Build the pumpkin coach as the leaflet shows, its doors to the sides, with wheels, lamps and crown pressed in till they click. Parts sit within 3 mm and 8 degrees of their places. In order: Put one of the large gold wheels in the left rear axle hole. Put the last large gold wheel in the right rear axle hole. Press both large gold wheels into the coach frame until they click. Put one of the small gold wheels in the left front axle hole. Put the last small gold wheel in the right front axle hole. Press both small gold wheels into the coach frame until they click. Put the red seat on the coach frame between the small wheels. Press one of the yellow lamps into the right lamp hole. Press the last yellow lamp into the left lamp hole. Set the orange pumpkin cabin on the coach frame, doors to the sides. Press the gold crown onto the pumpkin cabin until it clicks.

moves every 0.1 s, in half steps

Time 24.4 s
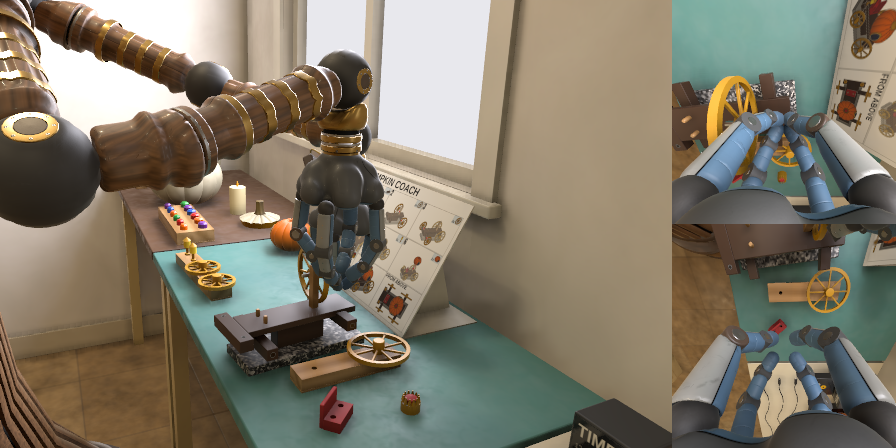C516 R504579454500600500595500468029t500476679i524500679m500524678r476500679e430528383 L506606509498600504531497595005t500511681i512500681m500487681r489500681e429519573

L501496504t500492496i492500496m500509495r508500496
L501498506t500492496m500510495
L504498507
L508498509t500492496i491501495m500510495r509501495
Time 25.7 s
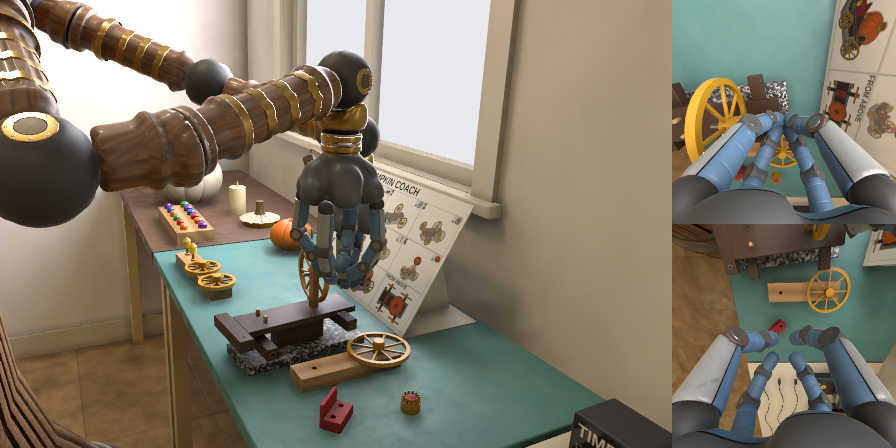C516 R504579454500600500595500468029t500476679i524500679m500524678r476500679e430528383 L510606511498600504531497595003t500510680i511499681m500488681r489499680e430518571

Li493501496
hold
Lm501508495
Lr507500496
L496496501t500494497
L496486503i493500496r506500496
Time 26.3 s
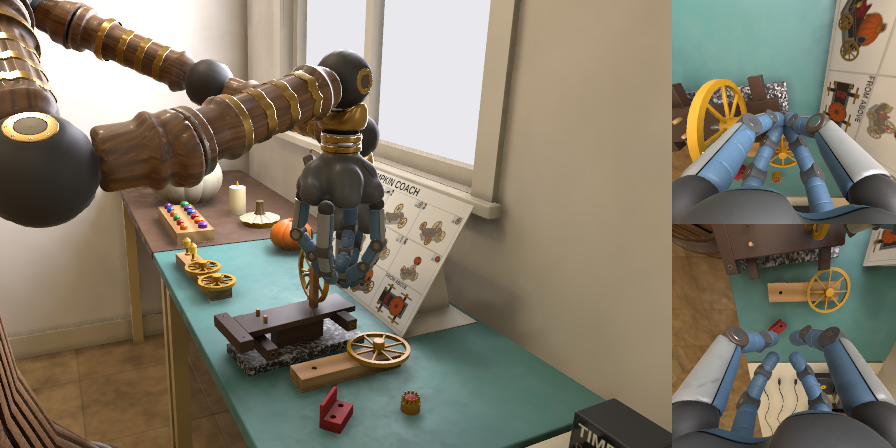C516 R504579454500600500595500468029t500476679i524500679m500524678r476500679e430528383 L510606511498600504531497595003t500510680i511500680m501488680r489499680e430518572

L498472502m501508496
L501452504498494500500t500498498i497500497m501504497r502500498
L501434504498486500500t500508498i507500498m501494498r493500499
L499430504496468499500t500516499i514500499m501486498r485499499
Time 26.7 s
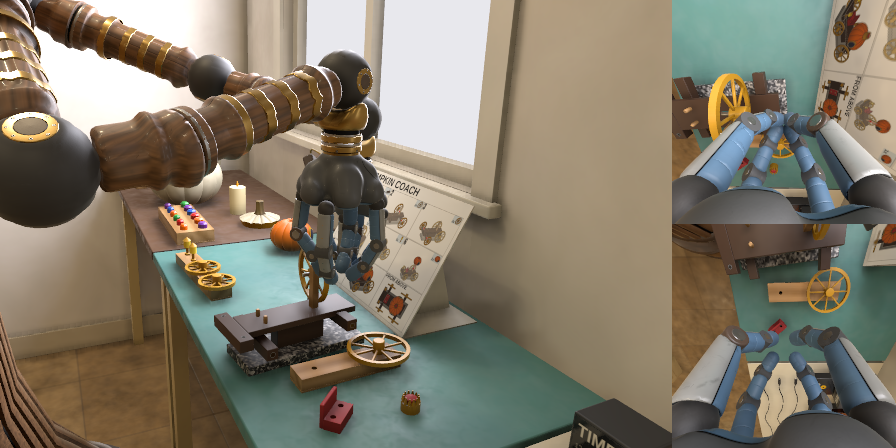C516 R504579454500600500595500468029t500476679i524500679m500524678r476500679e430528383 L511596512498600503526497596006t500512679i513500679m501487679r488499679e431515575

L496436503493448497500t500515499i515500500m501486499r484499500e505484523
L493446504493434495500t500509500i510500501m500490501r489500501e502492528
L488450502491430496500t500502500e500500529
L480460502489430498500r500501500
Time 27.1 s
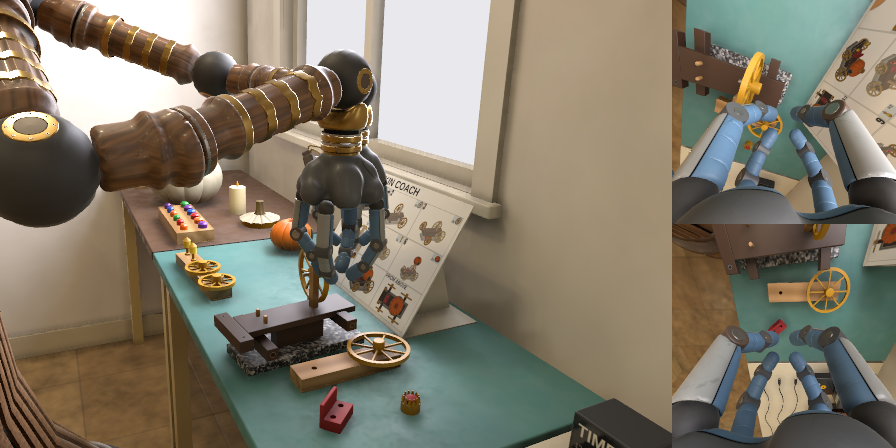C516 R504579454500600500595500468029t500476679i524500679m500524678r476500679e430528383 L510584512501600497480503598033t500527679i526500679m501474679r473499679e431514584

L471470500490428500500m499500500
L458482496488428502500t500499500i499500500
L451490498488430502500m499501500
L444498497488430502500e474548532
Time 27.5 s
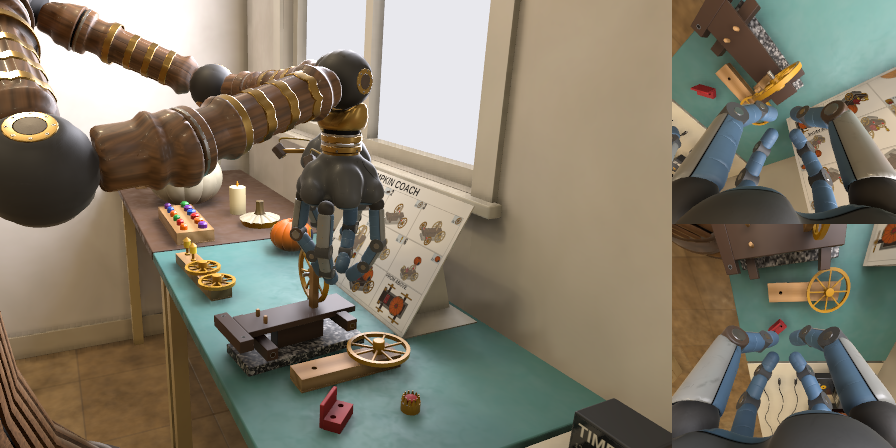C516 R504579454500600501595500468029t500476679i524500679m500524678r476500679e430528383 L502579511505599490432510573032t500526679i526500679m500474679r474499679e426522593

L442500498488430502500t500499500r501501500
L448504496489436504500
L456510495489446504500
L473508497493466504500r501500500
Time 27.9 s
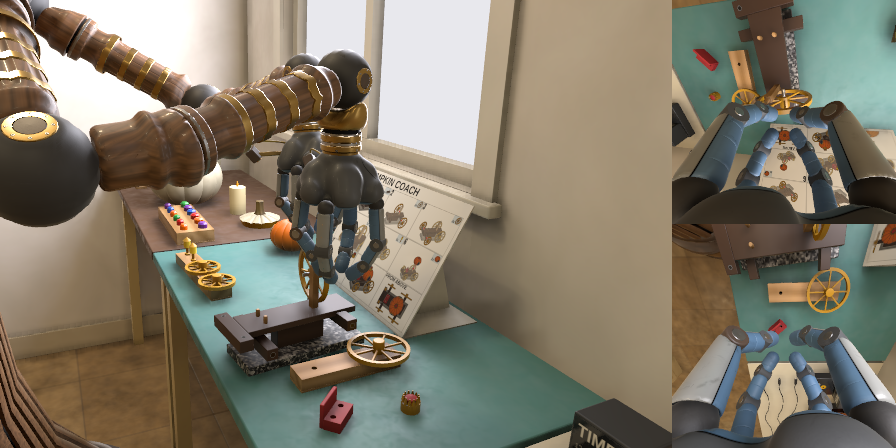C516 R504579454500600500595500468029t500476679i524500679m500524678r476500679e430528383 L493580510508599485407513536031t500525679i525500679m500475679r475500679e419534598

hold
L496498499
hold
L496498501
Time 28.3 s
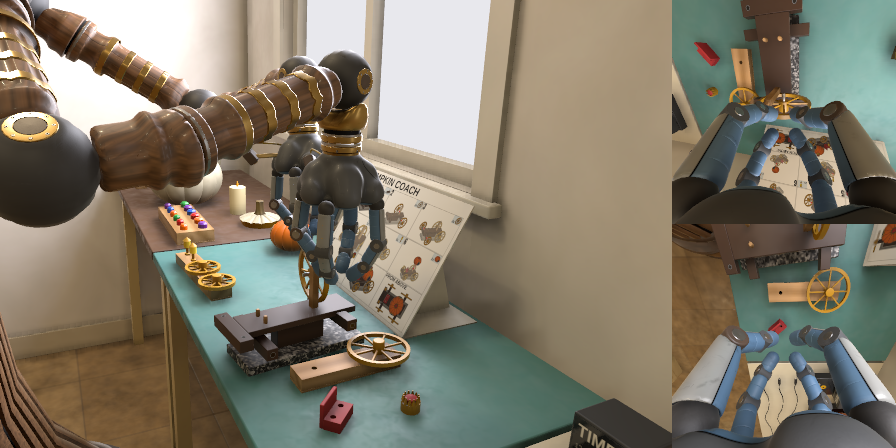C516 R504579454500600500595500468029t500476679i524500679m500524678r476500679e430528383 L491581510509598484404513526031t500525679i525500679m500475679r475500679e418536598

L498504500
L500512498502500500500
L499518496
L499522496
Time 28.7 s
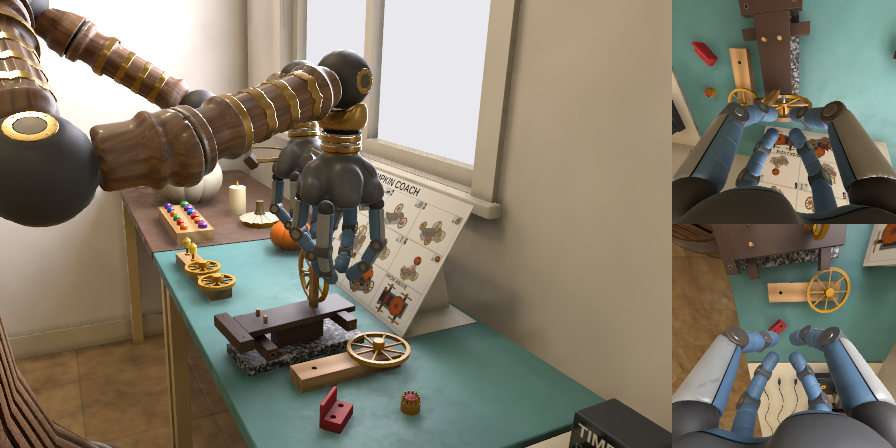C516 R504579454500600500595500468029t500476679i524500679m500524678r476500679e430528383 L491583509509598485404512526031t500525679i525500679m500475679r475500679e418536597

L500522498
L500516498500500500500t500499500i498500500m500502500r501500500
L498508500t500495500i495500500m500505500r505500500
L496504501m500505500
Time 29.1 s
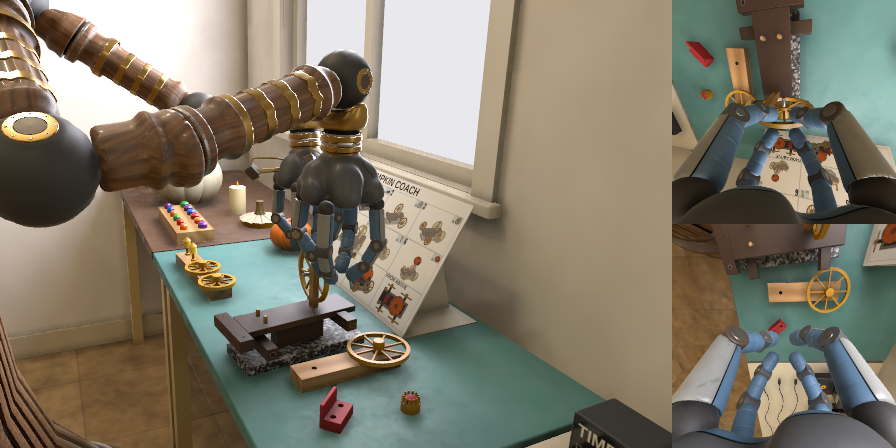C516 R504579454500600500595500468029t500476679i524500679m500524678r476500679e430528383 L491587508508599485404512526029t500524679i524500679m500476679r476500679e417538596

Lt500495500i495500500m500505500r505500500
Lt500495500i494500500m500506500r505500500
Lt500495500i494500500m500506500r505500500
Lt500495500i494500500m500506500r506500500
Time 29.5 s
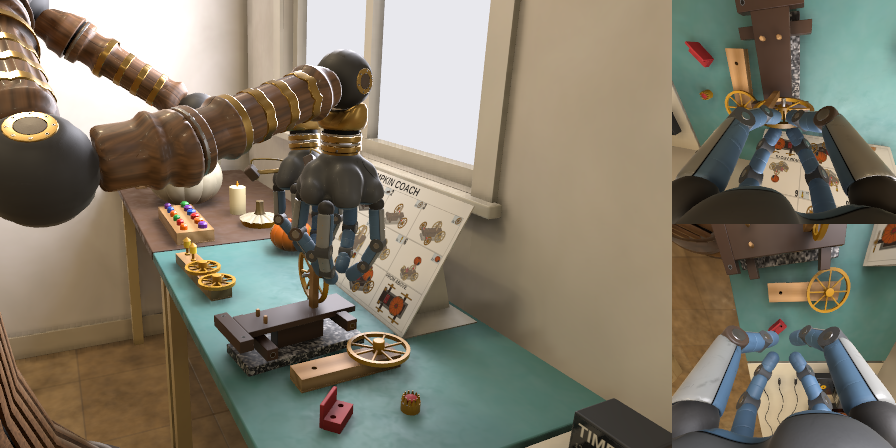C516 R504579454500600500595500468029t500476679i524500679m500524678r476500679e430528383 L491588508508599485404512526016t500517679i518500680m500482680r482500680e417538596

L498498500t500496498i493500496m500508496r507500496
Lt500490493i485500490m500516489r515501490
Lt500485490i477499485m501523484r523501485
Li479498486
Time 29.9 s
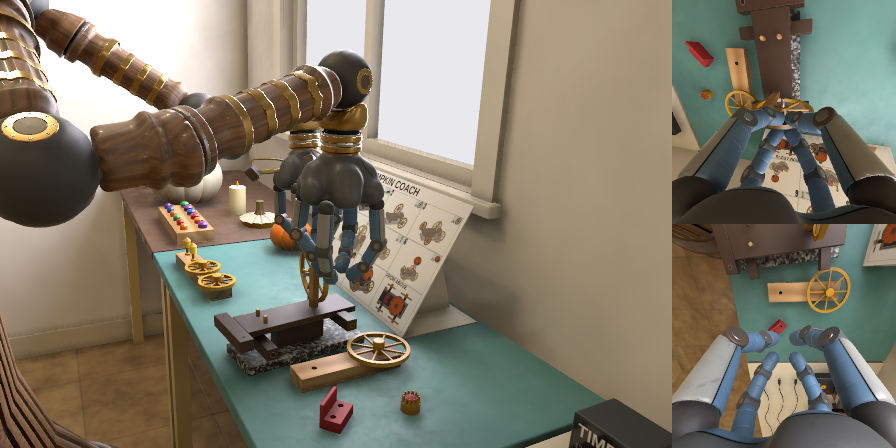C516 R504579454500600500595500468029t500476679i524500679m500524678r476500679e430528383 L491588508508599485404512526009t500515678i514502677m498486677r485498677e417538596

L498496502i481496488m503519488r520504488
L499490504e508486500
R491500508t500495500i504500500m500504500r495500500e506490499 L502484508i482495489r519505488
R479506527500498500500t500490500i510500500m500510500r490500500e514470491 L507478513m504519489
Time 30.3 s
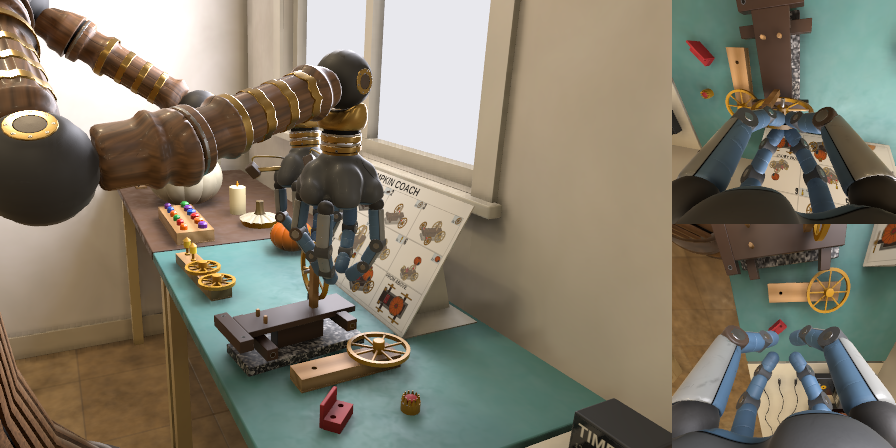C516 R503579455500600500595500468030t500475679i525500679m500525678r475500679e430527383 L492586509509599485404512526009t500514677i513502677m498486677r486498677e418536597

R467512546500494500500t500485500i515500500m500515501r485500500e522454487 L504478522
R455516556500494500500t500483500i518500500m500518501r483500500e522468497 L496480527i482494489r519506488
R448516562500494500500t500483500i518500500m500518500r481500500e515500511 L483484538500496502500
R444514563500494500500t500483500i519500500m500519500r481500500e510522518 L469486556500486502500i482493489m505519488r519507488
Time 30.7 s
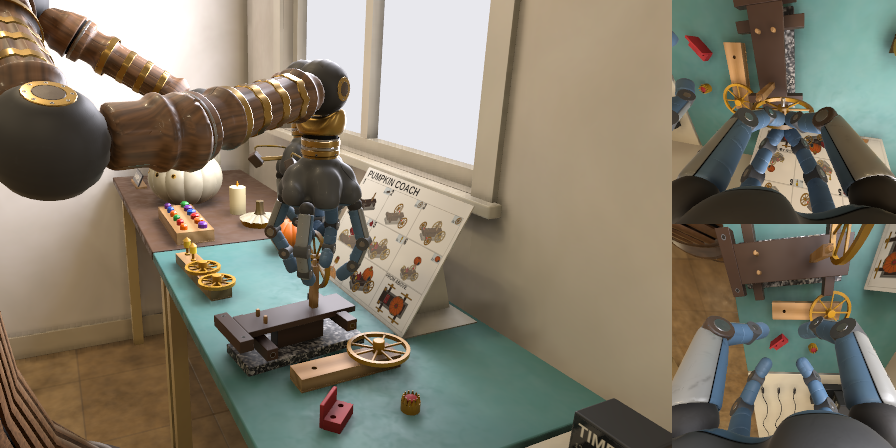C516 R495583466500600500596500472069t500455679i544500679m500544679r456500679e434522382 L492582515508599485404512525009t500514677i513502677m498486678r486498677e417536601

R443514561500494500500t500483500i519500500m500519500r481500500e510524520 L455490571499472504500
R441516559500492500500t500483500i519500500m500519500r482500500e513522522 L443500577500452508500i482492489r519508488
R449520558500492500500t500483500i518500500m500518500r482500500e513524524 L435510579498436511500e447546548
R462536555t500488500i513500500r487500500e517528531 L430516578499428513500e451520569
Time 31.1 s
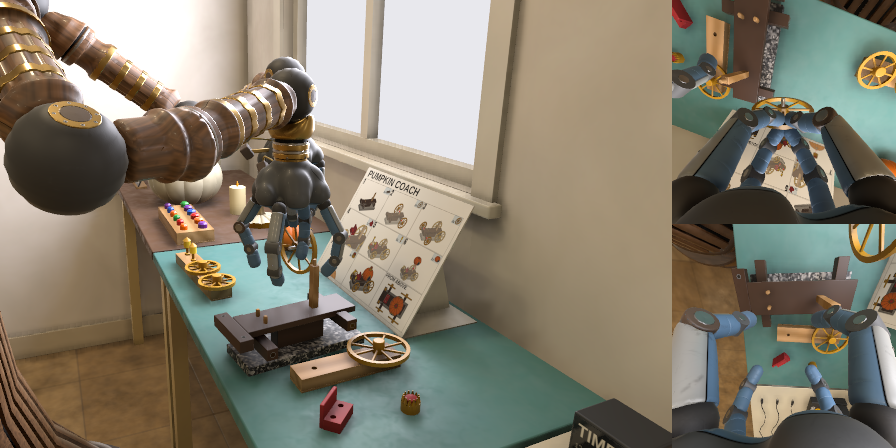C516 R483587479500600500597499477114t500433679i567500679m500566679r434500679e436527387 L480582531509599487401507491009t500515678i513502677m498486677r486498677e406545613

R480550551500496502500 L433514579499426513500m506519488r519509488e461490588
R494560548 L433514581500426512500e465472597
R498562541502498500500 L431516580500426512500e460474590
R499556523 L429516580499426513500t499486491i482491488r519510487e452480582
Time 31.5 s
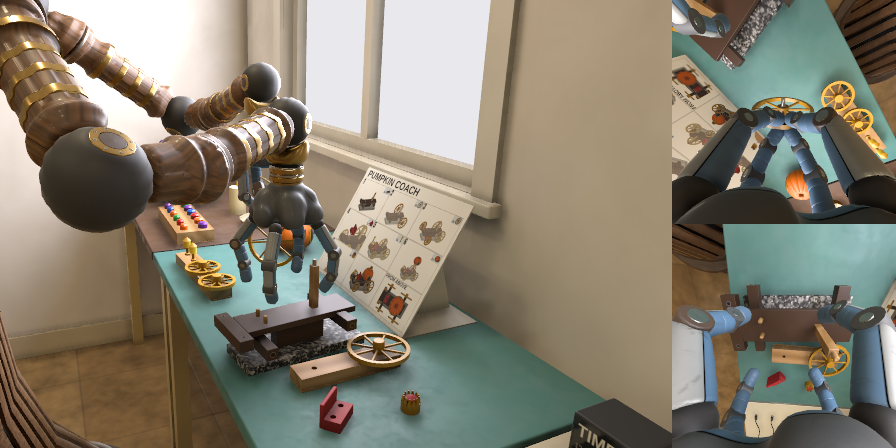C516 R481600490499600500598500479126t500427679i574500679m500573679r427500679e439534395 L466586549508599490421500439009t500515678i513502677m498486677r486498677e396543633

R498542509 L429516580499426513500e447480578
R496518501 L431514580500426510500e441488570
L435514573500432510500t499486492i482490489m507519488r520511488e441490559
L449512558500446508500e452494543
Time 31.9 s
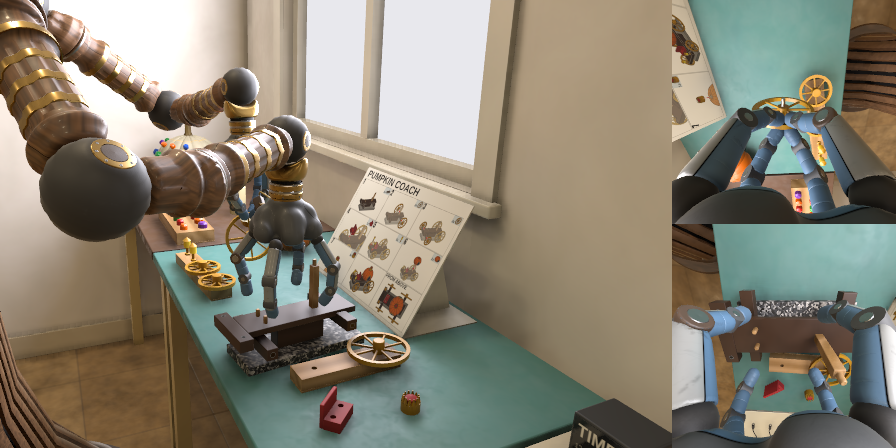C516 R481606491500600500598500480127t500427679i574500679m500573679r427500679e438536396 L451589566506600493465495407009t500514677i513502677m498486678r486499677e382541649

L467508539501464506500e471490528
L483504518501484504500t499486491r520512487e493490514
hold
L498498500500500502500t499486491i482489489m508519488
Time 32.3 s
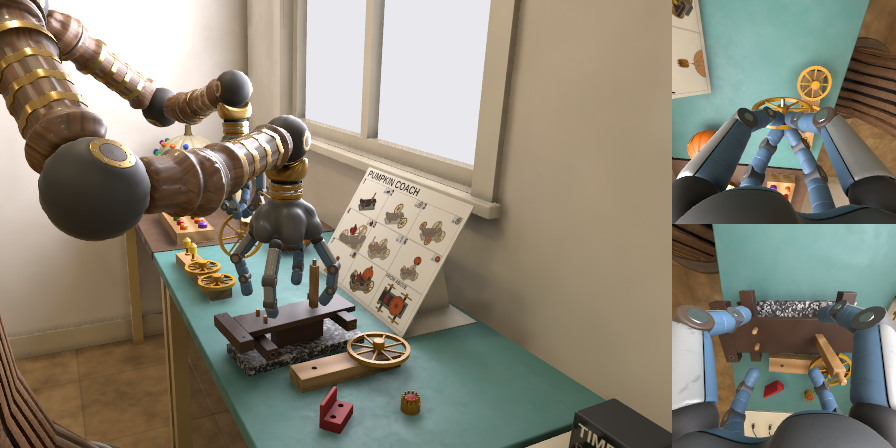C516 R481606491500600500598500480127t500427679i574500679m500573679r427500679e438536395 L447591571504600494480495402009t500515678i514502677m498486678r486499678e377539653

hold
hold
hold
R496498503
Lt499486491i482488488m509519488r520513486
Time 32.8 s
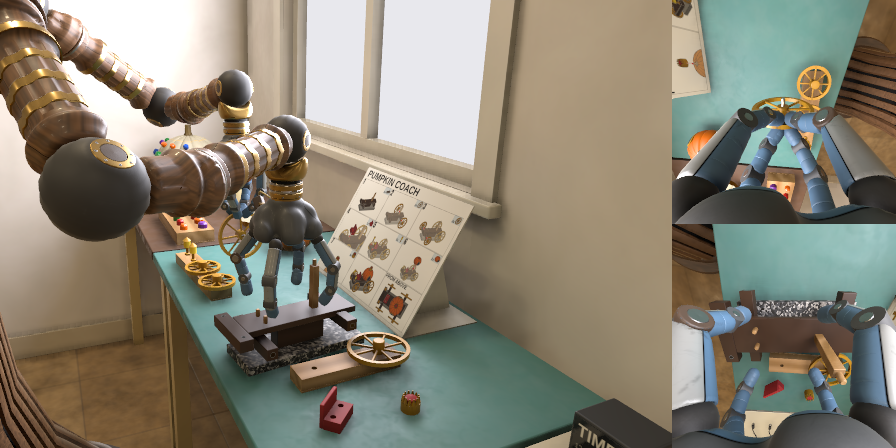C516 R481606491500600500598500480127t500427679i574500679m500573679r427500679e438536396 L447590571504600494481495402009t500515677i514501677m498486678r486499678e378539653

hold
Lt499486492
Lt499486491
Lt499486491i482487488m510519488
R498508500 Lt499486491
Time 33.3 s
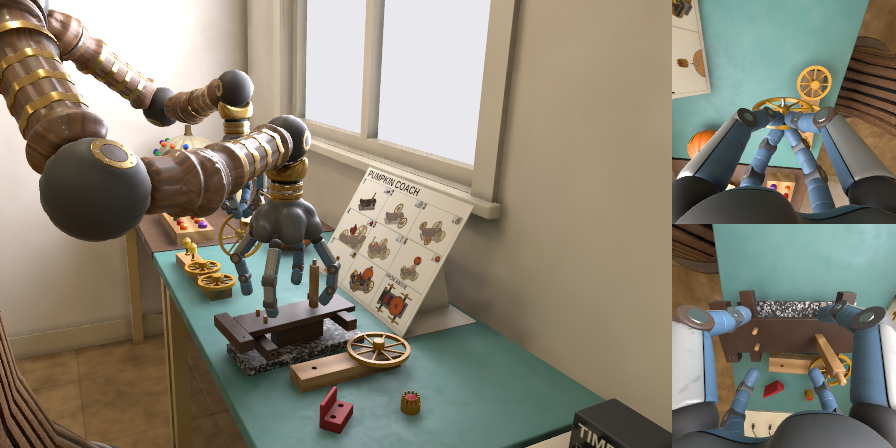C516 R481606491500600500598500480127t500427679i574500679m500573679r427500679e438536396 L447590571504600494481495402009t500515677i514501677m499486678r486499677e378539653

R498520500 Lt499486491
R498530500 Lt499486491r519513487
R498534500 Lt499486491
R498530500 Lt499486492m511519488
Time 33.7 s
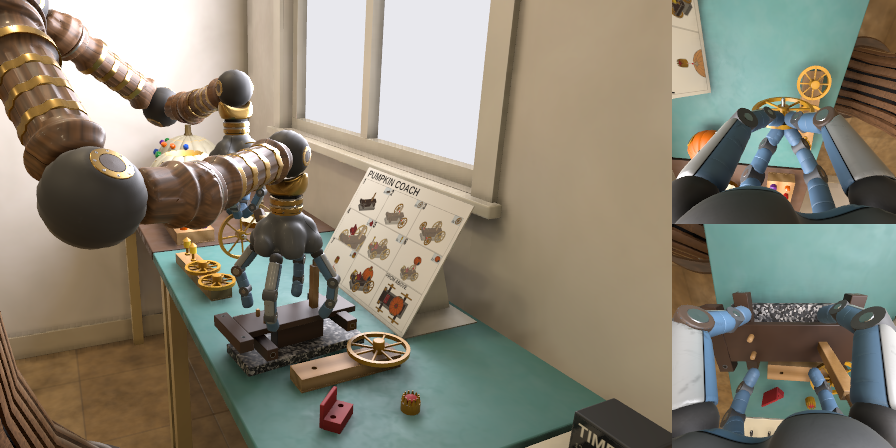C516 R481612491500600500598500480127t500427679i574500679m500573679r427500679e437539396 L447590571504600494480495402009t500515677i514501677m499486678r486499677e378539653

R498524500t500502500i498500500m500498500r502500500 Lt498486492
R498516500t500507500i493500500m500493500r507500500 Lt498486492
R498506500t500512500i488500500m500488500r512500500 Lt498486491
Rt500512500i488500500m500488500r512500500 Lt498486491
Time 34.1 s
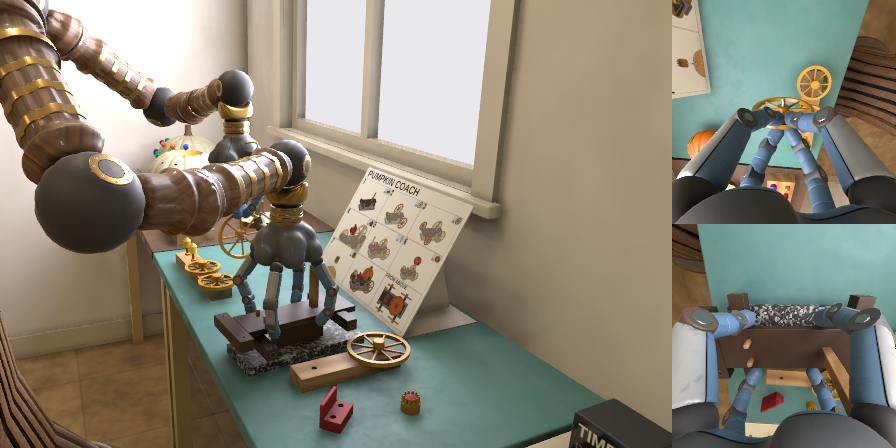C516 R481616491500600500598500480109t500436679i565500679m500565679r435500679e436540397 L447590571504600494480495402009t500515677i514501677m499486678r486499677e378539653

Rt500512500i488500500m500488500r512500500 Lt498486491
Rt500501499i497500499m500497499r503500499 Lt498486491
Rt500507498i491500498m500489497r510499498 Lt498486491m512519487
Rt500513496i482501495m501480494r519499495 Lt498486491
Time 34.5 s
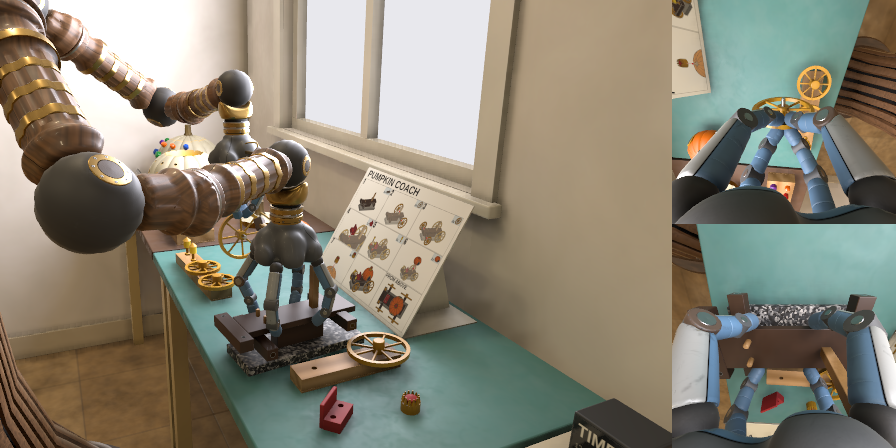C516 R481616491500600500598500479101t500439679i560499678m499560679r440501679e436540397 L447590571504600494480495402009t500515677i514501677m499486678r486499677e378539653

Rt500516496i478501494m502477494r523499494 Lt498486491
Ri481503496m504480496r520497495 Lt498486491
Ri484505496m506482496r518494496 Lt498486491
Ri484507497r517492496 Lt498486491
Rm507482496 Lt498486491
R496498503r517491495 Lt498486491
R495498507 Lt498486492m512519488
